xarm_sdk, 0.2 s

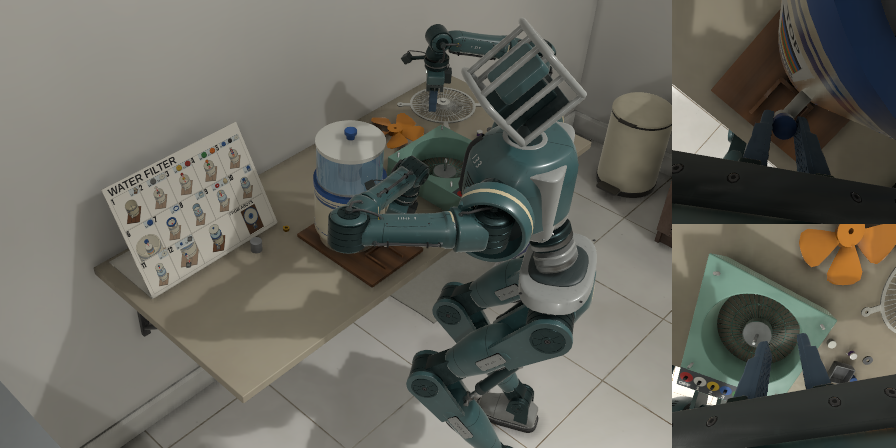R 338 -399 925, 0 0 -100, 26 -97 0, 29. L 325 66 825, 27 1 -96, 9 -100 1, 23. Base. Camera -133 1730 2297, 26 -72 -64, -94 -34 0
right.set_servo_cartesian([338.0, -398.9, 925.2, 180.0, -0.3, 15.0])
right.set_gripper_position(227)
left.set_servo_cartesian([324.7, 65.6, 824.5, 179.2, -15.8, 5.2])
left.set_gripper_position(180)
base.move(0.0, 0.0, 0.0)

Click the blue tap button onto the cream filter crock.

right.set_servo_cartesian([339.3, -399.0, 925.2, 180.0, -0.1, 15.0])
left.set_servo_cartesian([324.9, 65.6, 810.6, 179.3, -14.8, 4.9])
left.set_gripper_position(77)
base.move(0.1, 0.1, 0.0)
